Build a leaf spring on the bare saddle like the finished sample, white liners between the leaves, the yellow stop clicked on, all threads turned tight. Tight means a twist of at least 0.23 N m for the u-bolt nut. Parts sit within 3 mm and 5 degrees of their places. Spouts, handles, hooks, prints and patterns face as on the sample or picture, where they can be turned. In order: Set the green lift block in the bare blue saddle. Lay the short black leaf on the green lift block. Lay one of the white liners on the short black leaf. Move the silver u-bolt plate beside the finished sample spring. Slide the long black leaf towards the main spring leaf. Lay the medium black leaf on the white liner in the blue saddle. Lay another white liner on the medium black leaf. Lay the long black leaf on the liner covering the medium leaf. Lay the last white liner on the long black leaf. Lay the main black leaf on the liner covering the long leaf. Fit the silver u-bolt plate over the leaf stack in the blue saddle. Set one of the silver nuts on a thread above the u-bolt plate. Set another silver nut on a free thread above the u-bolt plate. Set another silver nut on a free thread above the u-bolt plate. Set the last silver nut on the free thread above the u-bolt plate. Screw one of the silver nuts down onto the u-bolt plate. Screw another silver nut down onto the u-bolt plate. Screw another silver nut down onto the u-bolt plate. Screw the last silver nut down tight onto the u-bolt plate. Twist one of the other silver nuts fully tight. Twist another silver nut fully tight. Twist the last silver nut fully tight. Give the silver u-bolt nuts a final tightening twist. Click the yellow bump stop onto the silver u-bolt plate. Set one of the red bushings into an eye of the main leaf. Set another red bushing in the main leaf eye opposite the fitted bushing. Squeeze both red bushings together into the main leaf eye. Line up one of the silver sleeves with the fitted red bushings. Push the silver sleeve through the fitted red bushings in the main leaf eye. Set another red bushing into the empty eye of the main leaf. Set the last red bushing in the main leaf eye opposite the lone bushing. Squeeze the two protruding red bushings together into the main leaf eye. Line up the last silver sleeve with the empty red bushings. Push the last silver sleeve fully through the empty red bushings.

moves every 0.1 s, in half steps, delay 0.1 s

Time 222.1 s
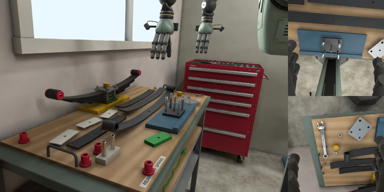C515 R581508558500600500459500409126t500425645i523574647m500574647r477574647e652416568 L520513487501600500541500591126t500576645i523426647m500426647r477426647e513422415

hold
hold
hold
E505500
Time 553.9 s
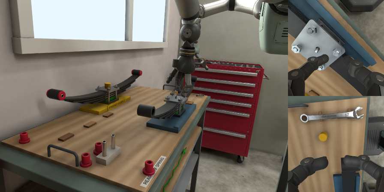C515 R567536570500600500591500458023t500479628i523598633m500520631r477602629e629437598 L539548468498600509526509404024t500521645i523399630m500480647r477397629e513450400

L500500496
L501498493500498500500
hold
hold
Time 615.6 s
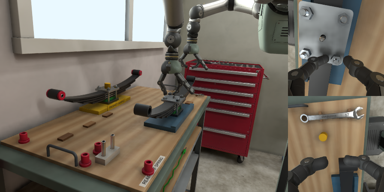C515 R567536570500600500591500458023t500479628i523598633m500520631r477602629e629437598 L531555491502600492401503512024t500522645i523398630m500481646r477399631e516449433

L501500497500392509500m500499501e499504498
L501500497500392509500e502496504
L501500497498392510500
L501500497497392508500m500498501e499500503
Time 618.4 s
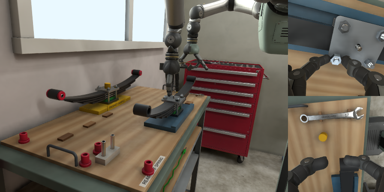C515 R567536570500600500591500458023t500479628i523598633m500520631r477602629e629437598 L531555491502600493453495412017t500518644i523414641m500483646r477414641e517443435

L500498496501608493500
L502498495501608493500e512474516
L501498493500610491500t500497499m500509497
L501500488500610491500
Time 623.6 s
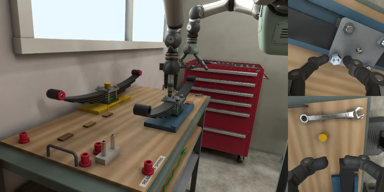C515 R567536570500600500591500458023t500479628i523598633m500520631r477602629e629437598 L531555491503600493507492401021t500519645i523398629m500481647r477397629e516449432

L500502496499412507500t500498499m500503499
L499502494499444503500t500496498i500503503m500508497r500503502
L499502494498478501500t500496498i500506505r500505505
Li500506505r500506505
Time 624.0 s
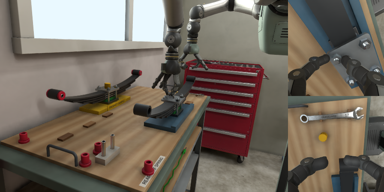C515 R567536570500600500591500458023t500479628i523598633m500520631r477602629e629437598 L530555491503600493557493418018t500517645i523399630m500482647r477399631e515452431

Li500506505r500506505
Li500506505r500506505
Li500506505r500506504
Li500503502r500503502
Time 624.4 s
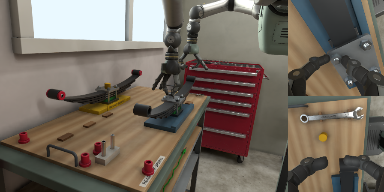C515 R567536570500600500591500458023t500479628i523598633m500520631r477602629e629437598 L530555491502600493557493418018t500517645i523405636m500482647r477405636e515452431

Li500500499
L501500497500504500500r500502501
L501500497501532497500r500503502e504486509
L501500497500566496500r500503502
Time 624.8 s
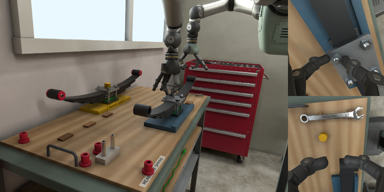C515 R567536570500600500591500458023t500479628i523598633m500520631r477602629e629437598 L530555491502600493553493416017t500517645i523411640m500482647r477410639e515450431

L503498497501590493500r500503502
L503500497500602491500r500502501
L500500496500608491500e506476513
L501500497502608490500
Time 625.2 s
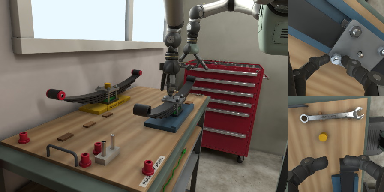C515 R567536570500600500591500458023t500479628i523598633m500520631r477602629e629437598 L530555491502600492487493401017t500517645i523411640m500483646r477413641e516445433

L501498497503608492500r500501500
L501498497501608493500e512470516
L501500497501608493500
L500498496500608491500
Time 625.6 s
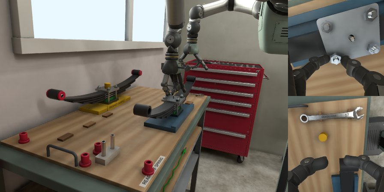C515 R567536570500600500591500458023t500479628i523598633m500520631r477602629e629437598 L530555491502600493418497442019t500517645i523411640m500481647r477414641e518440436

L501498493500608491500e512474516
L501500488498608492500e509482514
L501500482498610492500e503494507
L501498488502608490500e501500502
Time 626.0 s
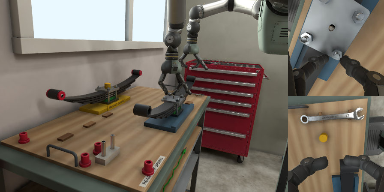C515 R567536571500600500591500458023t500479628i523598633m500520631r477602629e629437598 L531555492502600492402504521013t500516644i523411640m500485646r477414641e520436438

L498500492501608493500t500497499e502500504
L497500495501608493500e500506504
L498500496501608493500e499506503
L499500498501608493500e501500502
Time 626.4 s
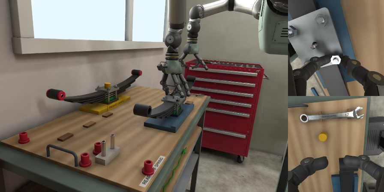C515 R567536570500600500591500458023t500479628i523598633m500520631r477602629e628437598 L531555491502600492449508586014t500516644i523411640m500484646r477414641e520436438

L501498497501606493500e502500504
L503498497500608491500e501500502
L501500497502608490500e500500500
L501498497502608490500e499500498
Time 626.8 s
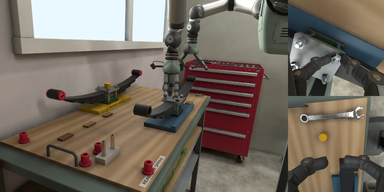C515 R567536570500600500591500458023t500479628i523598633m500520631r477602629e629437598 L530555491502600492529507596014t500516644i523411640m500485646r477414640e520435439

L501498497503606492500e498504501
L501500497503608492500t500497499m500504499e502500504
L501498497501608493500t500499500i500498499m500501500
L502498495501608493500t500499500i500499500m500499500
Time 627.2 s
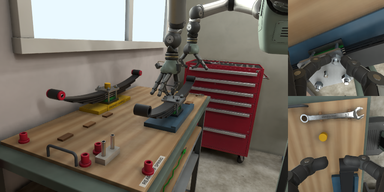C515 R567536570500600500591500458023t500479628i523598633m500520631r477602629e629437598 L530555491502600493589501545016t500518645i523411640m500485646r477414640e521434440

L502498490501600493500t500498499
L501500484499586494500t500498499m500499500
L501500493500552496500t500501500m500499500
L498500496499520498500t500502500i500499499m500498500
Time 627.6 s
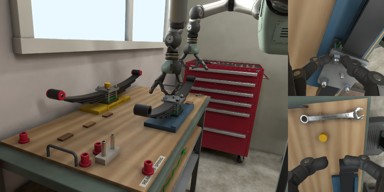C515 R567536570500600500591500458023t500479628i523598633m500520631r477602629e629437598 L531555491502600493598496478017t500518645i523412641m500483646r477414640e524430442

Lm500498500
Lt500502499
hold
hold
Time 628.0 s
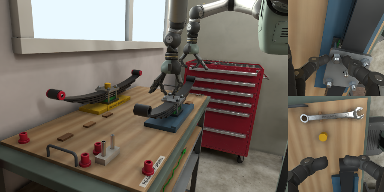C515 R567536570500600500591500458023t500479628i523598633m500520631r477602629e629437598 L530555491502600492597496474022t500520645i523415643m500481646r477414640e524430442

L503498497500466504500m500501500
L503498497501430506500
L501500497501408506500i500493495m500500499r500496498
L501500497499400507500t500500501i500492494m500499500r500491494
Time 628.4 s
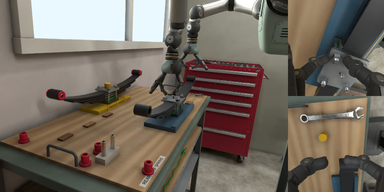C515 R567536570500600500591500458023t500479628i523598633m500520631r477602629e629437598 L531555490502600493600499509022t500521644i523415643m500482646r477414640e521433439

L501500497497398508500i500492495r500490494
L501500497497394508500t500501501r500492495
L501500497500396509500i500489492r500495496
L501498497500396509500
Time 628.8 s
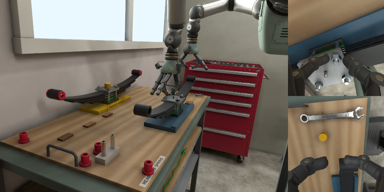C515 R567536570500600500591500458023t500479628i523598633m500520631r477602629e629437598 L530555491502600492564505577023t500521645i523409639m500481646r477402634e518439436

L503498497500396509500i500492494r500496496
L503500497500396509500m500499500r500495495e493526494
L502500499499396507500i500496496
L502498499499396507500r500494495
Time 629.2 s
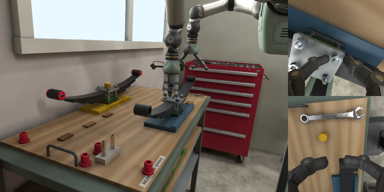C515 R567536570500600500591500458023t500479628i523598633m500520631r477602629e629437598 L530555490502600492489508599023t500521645i523402633m500481646r477403634e516445434

L503500497497396508500i500496496
L501500497498396510500i500496496e497522497
L501498497500396509500i500493494e500504500
L501498497500396509500e501498502
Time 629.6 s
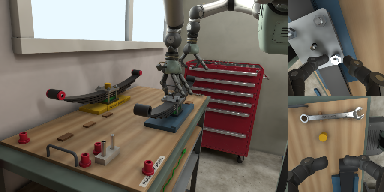C515 R567536570500600500591500458023t500479628i523598633m500520631r477602629e629437598 L530555491502600492421506562024t500521645i523402633m500480646r477398630e516449432

L501498497499394507500i500496496m500500501
L501500497499394507500e501500502
L500500496497396508500
L501500497498398510500e503500505
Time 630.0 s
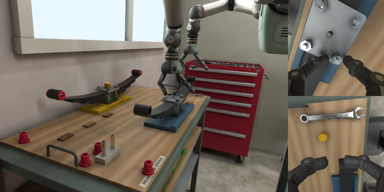C515 R567536570500600500591500458023t500479628i523598633m500520631r477602629e629437598 L530555490502600492401501486024t500521645i523398629m500480646r477398629e515450432

L500500500500396509500e502496504
L501500497500394509500m500499500
L501502497500396509500m500498500e501500502
L501500497499394507500m500499500
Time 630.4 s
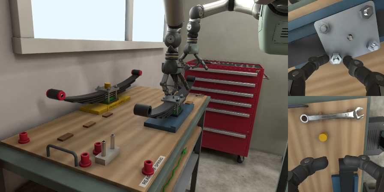C515 R567536570500600500591500458023t500479628i523598633m500520631r477602629e629437598 L530555491502600493441495420023t500521645i523398629m500481647r477398629e515449432

L503498497499396507500e500504500
L501498497498394510500t500498500m500502500e499496503
L501498497498396510500t500495500m500505500e499502503
L501500497499398507500e502500504
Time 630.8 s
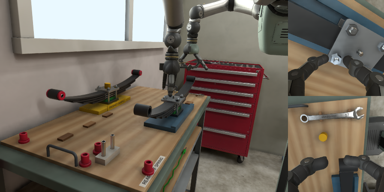C515 R567536570500600500591500458023t500479628i523598633m500520631r477602629e629437598 L530555491502600492517492402023t500521645i523398629m500481647r477398629e515450432

L500502496499406507500t500495500m500501500e501498502
L500500496499420507500t500497499i500501501m500505499r500501500
L501500497500454504500t500497498i500504503m500507497r500503503
L501500497501484502500t500495498i500505505m500508497r500505504
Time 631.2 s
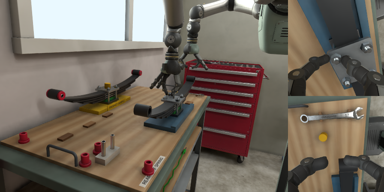C515 R567536570500600500591500458023t500479628i523598633m500520631r477602629e629437598 L530555491502600492573493432018t500517645i523398629m500482647r477399630e515450432

Li500506505m500508498r500506505
Li500506505r500506505
Lt500496499i500506505r500506505
L501498497499506498500i500507505r500505504
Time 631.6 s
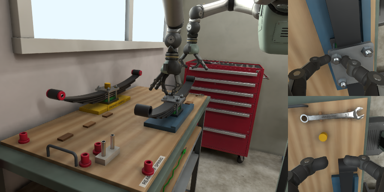C515 R567536570500600500591500458023t500479628i523598633m500520631r477602629e629437598 L530555491502600493575494434016t500517645i523405635m500484647r477405635e515451431

L501498497500534496500i500504503r500502501
L501500497502566495500i500501501r500499499e503484507
L503500497501588493500i500501500
L503498497501602493500i500500499r500497498e509472514
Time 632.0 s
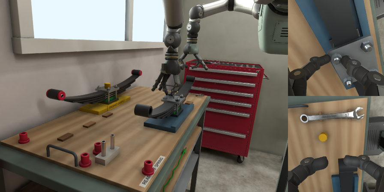C515 R566536570500600500591500458023t500479628i523598633m500520631r477602629e629437598 L530555491502600493548493412018t500518645i523408638m500482647r477410639e516447433

L503500497500604491500
L503500497500604491500i500503502
L503500497500606491500e509474514
L501500497500604491500
